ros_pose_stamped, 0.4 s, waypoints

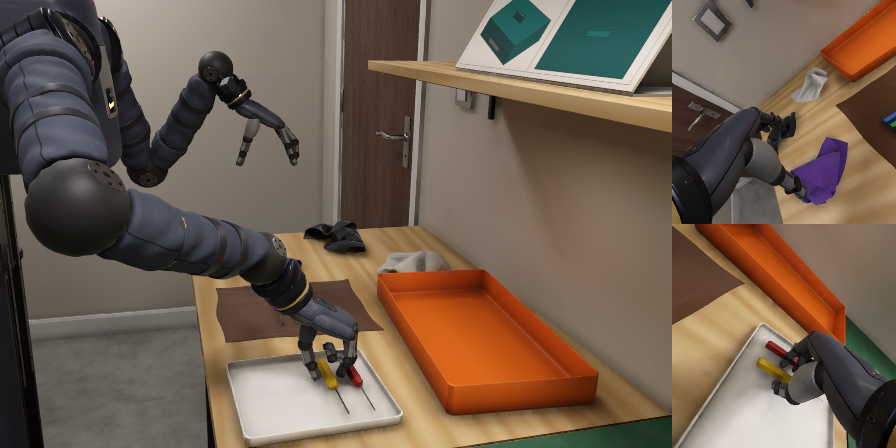R 446 -296 21, 0 0 -100, 100 7 0, 12, tips 15 28 124, 16 66 126, 6 44 74, -10 40 66, -21 39 59. L 413 252 240, 0 0 -100, -100 0 0, 96, tips 15 12 123, 21 -106 124, 4 -106 125, -13 -107 122, -28 -104 102. Base. Camera 265 -1173 520, 20 94 -28, 98 -20 2
right_pose: {position: {x: 0.4464, y: -0.2956, z: 0.0209}, orientation: {x: 0.683, y: 0.730, z: 0.000, w: 0.000}}
right_gripper: {position: 0.0116}
right_thumb: {thumb_x: 0.0152, thumb_y: 0.0283, thumb_z: 0.1242}
right_index: {index_x: 0.0155, index_y: 0.0663, index_z: 0.1257}
right_middle: {middle_x: 0.0062, middle_y: 0.0435, middle_z: 0.0740}
right_ring: {ring_x: -0.0099, ring_y: 0.0398, ring_z: 0.0656}
right_little: {little_x: -0.0214, little_y: 0.0389, little_z: 0.0594}
left_pose: {position: {x: 0.4134, y: 0.2519, z: 0.2395}, orientation: {x: 0.707, y: -0.707, z: 0.000, w: 0.000}}
left_gripper: {position: 0.0960}
left_thumb: {thumb_x: 0.0150, thumb_y: 0.0120, thumb_z: 0.1231}
left_index: {index_x: 0.0211, index_y: -0.1057, index_z: 0.1242}
left_middle: {middle_x: 0.0040, middle_y: -0.1062, middle_z: 0.1253}
left_ring: {ring_x: -0.0126, ring_y: -0.1069, ring_z: 0.1215}
left_little: {little_x: -0.0282, little_y: -0.1044, little_z: 0.1022}
base: {forward: 0.0000, left: 0.0000, turn_left: 0.000}

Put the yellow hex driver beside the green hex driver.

right_pose: {position: {x: 0.4465, y: -0.2957, z: 0.0171}, orientation: {x: 0.683, y: 0.730, z: 0.001, w: 0.000}}
right_gripper: {position: 0.0076}
right_thumb: {thumb_x: 0.0152, thumb_y: 0.0323, thumb_z: 0.1242}
right_index: {index_x: 0.0154, index_y: 0.0616, index_z: 0.1255}
right_middle: {middle_x: 0.0061, middle_y: 0.0437, middle_z: 0.0741}
right_ring: {ring_x: -0.0099, ring_y: 0.0398, ring_z: 0.0658}
right_little: {little_x: -0.0211, little_y: 0.0389, little_z: 0.0592}
left_pose: {position: {x: 0.4137, y: 0.2525, z: 0.2388}, orientation: {x: 0.707, y: -0.707, z: 0.000, w: 0.000}}
base: {forward: 0.0000, left: 0.0000, turn_left: 0.001}
